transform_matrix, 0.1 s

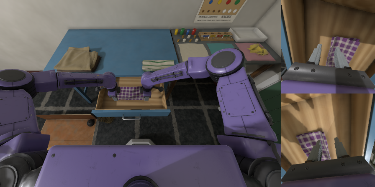R 478 -43 770, 2 0 -100, -100 0 -2, 40. L 477 180 770, 2 0 -100, 100 0 2, 40. Base. Head 0 60. Camera 118 0 1438, 50 0 -87, 0 -100 0
right matrix: -0.004 -1.000 0.024 0.478 -1.000 0.004 -0.004 -0.043 0.004 -0.024 -1.000 0.770; gripper: 0.040
left matrix: -0.004 1.000 0.023 0.477 1.000 0.004 -0.002 0.180 -0.002 0.023 -1.000 0.770; gripper: 0.040
base: 0.000 0.000 0.000
head: 0.000 1.047

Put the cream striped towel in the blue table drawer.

right matrix: 0.005 -0.996 0.085 0.488 -1.000 -0.004 0.005 -0.048 -0.004 -0.085 -0.996 0.810; gripper: 0.047
left matrix: 0.005 0.996 0.084 0.488 1.000 -0.005 -0.003 0.174 -0.002 0.084 -0.996 0.811; gripper: 0.046
